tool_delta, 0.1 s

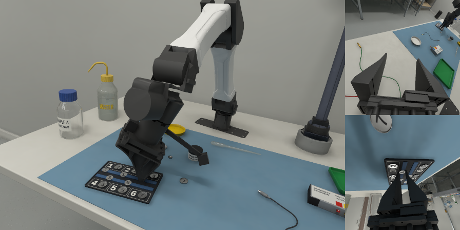R -41 315 399, -46 89 -3, 6 0 -100, 15. L 653 226 170, -89 41 -22, -31 -19 93, 75. Camera 332, 3 37 93, 100 -8 0

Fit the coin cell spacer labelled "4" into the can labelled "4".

R500500500500500500498
